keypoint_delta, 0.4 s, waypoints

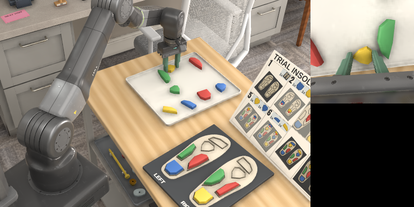R 74 1080 1400, 0 100 0, -87 0 -49, 42. Base. Camera 1102, 1 68 74, 100 -1 0

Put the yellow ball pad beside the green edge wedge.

R501490500491500495508500504 B500500500
